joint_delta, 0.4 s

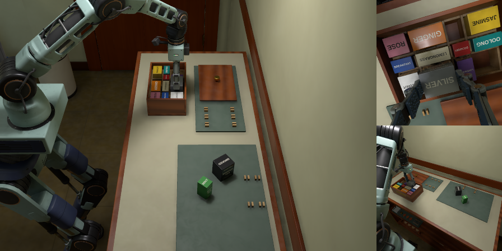R joints -18 51 27 83 -26 53 53, 503 332 114, 0 0 -100, 1 100 0, 66. Torso joints 369. Base. Camera 528 -906 1077, 1 71 -71, 100 -1 1

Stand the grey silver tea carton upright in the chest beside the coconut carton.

R496512493502496485503489 B500500500
